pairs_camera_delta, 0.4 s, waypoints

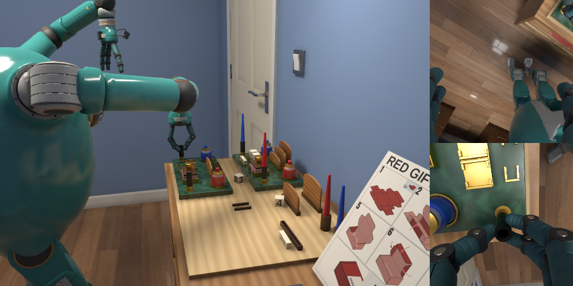R -126 15 1333, 3 95 31, -99 7 -11, 7, tips 0 -13 145, 12 13 146, -12 11 146. L -388 -287 1329, 3 95 30, 62 22 -75, 126, tips 0 75 145, 12 -74 147, -12 -74 147. Base. Camera 507, -3 -95 -31

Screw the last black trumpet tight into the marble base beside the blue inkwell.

R: position x=-2 y=+0 z=-2 rotation rx=+1.5 ry=+48.4 rz=+16.0 grip=-7 thumb thumb_x=+0 thumb_y=+13 thumb_z=-6 index index_x=+0 index_y=-11 index_z=-4 middle middle_x=+0 middle_y=-8 middle_z=-3 | L: position x=+0 y=+0 z=+0 | base forward=+0 left=+0 turn_left=+0.0
